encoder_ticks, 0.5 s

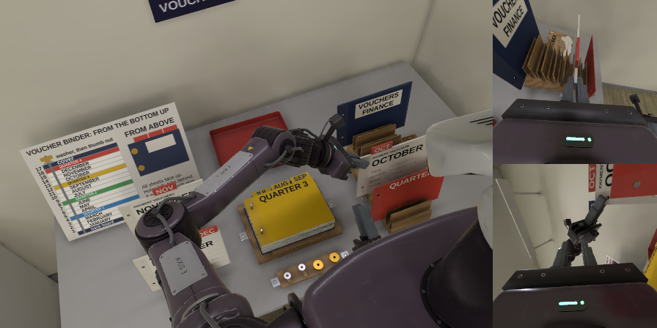R joints -24 13 -46 87 70 58 -61, 349 -121 217, 82 1 58, 58 0 -82, 25. L joints 64 15 -85 78 -40 12 -119, 468 -189 212, -10 -82 -57, -98 -1 18, 5. Torso joints 830. Base. Camera 6 198 1034, 56 -12 -82, -33 -94 -9
1777,2202,1528,3038,2847,2708,1358,25,2778,2214,1086,2934,1591,2187,695,5,830,0,0,2048

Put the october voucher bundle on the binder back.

1777,2202,1527,3038,2847,2707,1357,25,2835,2431,1153,3109,1506,2262,731,0,830,0,0,2048
